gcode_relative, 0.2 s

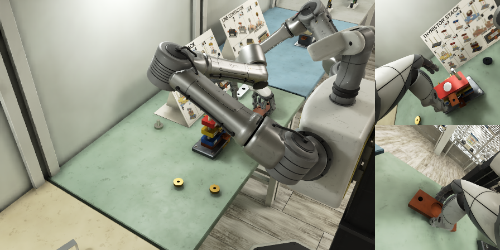R 428 -389 20, 0 0 -100, -100 6 0, 47, tips 13 19 134, 26 82 135, 7 82 135, -11 45 63. L 476 -99 221, 0 0 -100, -100 -2 0, 95, tips 10 5 134, 26 -106 135, 7 -107 135, -11 -43 71. Base. Camera -81 903 987, 46 -64 -62, -81 -58 0

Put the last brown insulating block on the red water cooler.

T1 G91 G1 X-2.5 Y2.5 Z22.5 A0.0 B0.0 C0.0 S32.9
T1 M100 (ring) 0.0 0.6 -0.9
T2 G91 G1 X17.7 Y4.4 Z8.0 A0.1 B0.0 C-0.3 S77.9
T2 M100 (thumb) 1.4 -6.7 0.1
T2 M100 (index) -0.1 6.5 0.1
T2 M100 (middle) 0.0 7.1 0.0
